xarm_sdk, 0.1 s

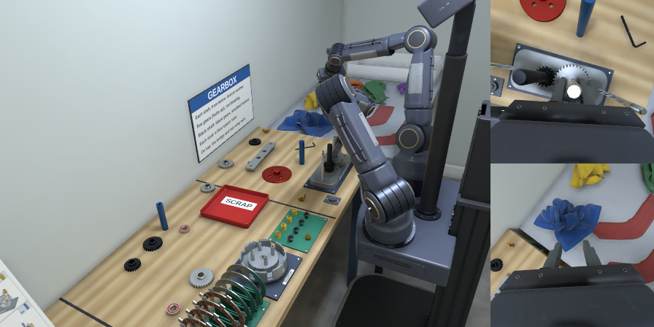R 495 -451 205, 36 -43 -83, -77 -64 0, 41. L 336 -126 77, 40 8 -91, 18 -98 0, 25. Base. Camera -96 1165 860, 47 -71 -52, -86 -51 -9
right.set_servo_cartesian([494.7, -450.9, 205.2, 180.0, -34.0, -50.1])
right.set_gripper_position(319)
left.set_servo_cartesian([336.2, -125.6, 76.7, -179.7, -24.0, 10.5])
left.set_gripper_position(192)
base.move(0.0, 0.0, 0.0)

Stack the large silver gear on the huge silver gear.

right.set_servo_cartesian([494.7, -450.8, 205.4, 180.0, -34.0, -50.1])
left.set_servo_cartesian([336.7, -125.7, 75.4, -179.7, -24.0, 10.5])
left.set_gripper_position(10)
